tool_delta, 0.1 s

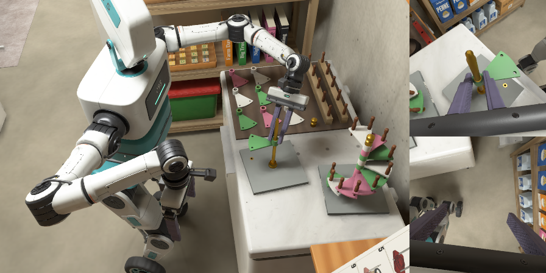R -119 994 581, 0 100 0, -26 0 -97, 128. L 173 1084 914, -29 79 -55, -89 0 46, 23. Base. Camera 1248, -5 76 65, 100 6 0

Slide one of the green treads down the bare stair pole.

R500500500 L469500540500500500491 B500500500
